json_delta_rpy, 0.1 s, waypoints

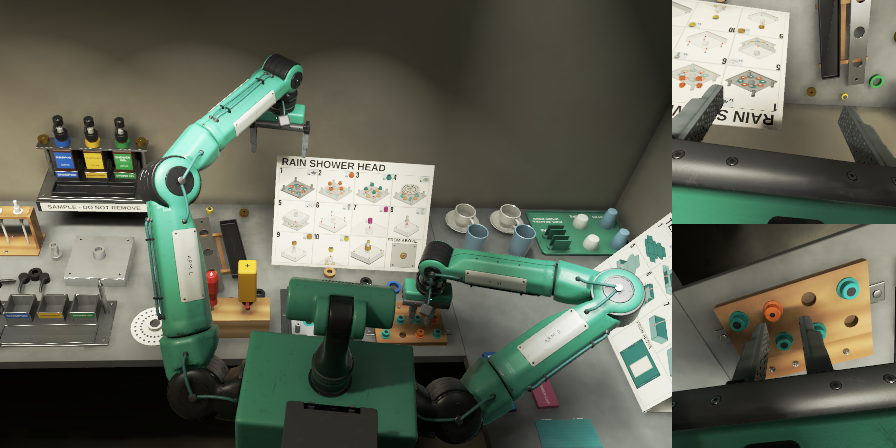R 380 -221 79, 0 0 -100, 0 100 0, 29. L 642 162 351, 0 0 -100, 0 100 0, 110. Base. Camera -611 53 1306, 73 -3 -69, 5 -99 9

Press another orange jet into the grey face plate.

{"right": {"position": {"x": 1.7, "y": -13.9, "z": -21.3}, "rotation": {"roll": -0.2, "pitch": 0.2, "yaw": -0.2}}, "left": {"position": {"x": 0.2, "y": 0.5, "z": -0.1}}}
